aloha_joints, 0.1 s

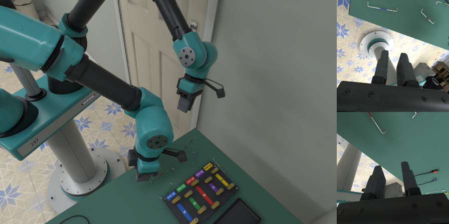R joints -19 50 98 -29 57 -1, 619 -98 99, -17 -17 -97, 68 -73 0, 32. L joints -7 39 95 4 49 -1, 631 165 154, -6 -38 -92, -10 -92 38, 19. Camera 827 -322 657, -33 62 -71, 87 49 1
[-0.128, 0.688, 1.659, 0.063, 0.854, -0.019, 0.20, -0.332, 0.867, 1.703, -0.505, 0.995, -0.018, 0.34]

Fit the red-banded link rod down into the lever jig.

[-0.118, 0.809, 1.483, 0.220, 0.937, -0.155, 0.20, -0.372, 0.963, 1.637, -0.555, 1.030, -0.131, 0.34]
